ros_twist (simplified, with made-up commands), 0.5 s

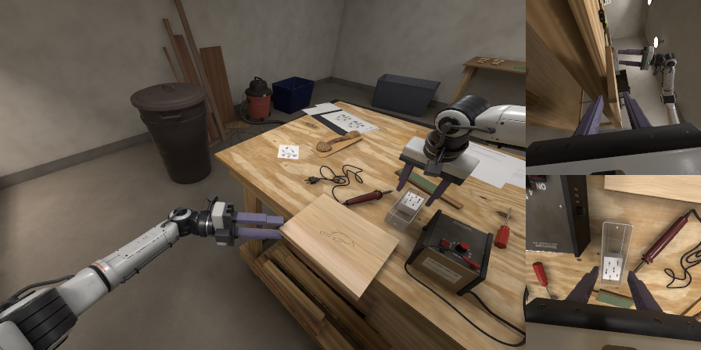R 580 -423 61, 20 -22 -95, 76 65 2, 65. L 501 -41 11, -6 -100 -2, 0 -2 100, 46. Base. Head 0 39. Camera 156 0 470, 78 0 -63, 0 -100 0

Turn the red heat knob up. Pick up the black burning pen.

right_twist: {linear: {x: 0.050, y: 0.088, z: 0.086}, angular: {x: 0.29, y: -0.38, z: -0.83}}
right_gripper: {position: 0.065}
left_twist: {linear: {x: 0.103, y: 0.031, z: 0.130}, angular: {x: 0.65, y: -0.05, z: 0.00}}
left_gripper: {position: 0.046}
cmd_vel: {linear: {x: 0.000, y: 0.000}, angular: {z: 0.000}}
head: {pan: 0.00, tilt: 0.00}
